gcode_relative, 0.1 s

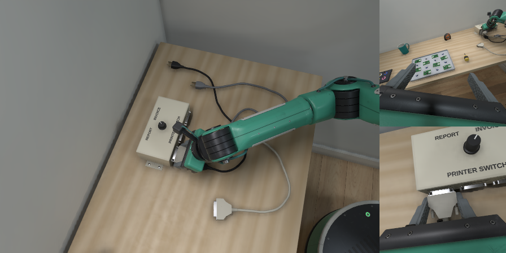R 541 -706 28, 35 -40 -85, -76 -66 0, 54. L 515 71 339, 52 -76 -39, -85 -40 -35, 110. Camera 642 -414 875, -18 -39 -90, -85 52 -5

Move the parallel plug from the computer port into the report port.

T1 G91 G1 X0.2 Y-0.1 Z-1.1 A0.2 B0.2 C0.0 S69.9
